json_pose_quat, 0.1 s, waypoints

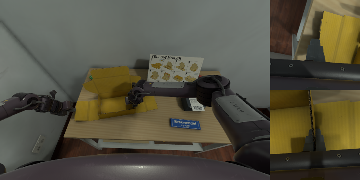R 524 16 18, 40 7 -91, 17 -99 0, 2. L 444 409 42, 30 -20 -93, 22 -94 27, 0. Base. Head 0 54. Camera 124 5 719, 58 0 -81, 0 -100 0
{"right": {"position": [0.524, 0.016, 0.018], "rotation": [0.019, -0.974, -0.081, -0.209], "gripper": 0.002}, "left": {"position": [0.444, 0.409, 0.042], "rotation": [0.120, 0.975, 0.131, 0.137], "gripper": 0.000}, "base": [0.000, 0.000, 0.000], "head": [0.001, 0.949]}

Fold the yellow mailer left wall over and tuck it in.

{"right": {"position": [0.522, 0.014, 0.006], "rotation": [0.017, -0.975, -0.077, -0.207], "gripper": 0.000}, "left": {"position": [0.449, 0.389, 0.052], "rotation": [0.198, 0.962, 0.123, 0.144]}, "base": [0.000, 0.000, 0.001], "head": [0.016, 0.952]}
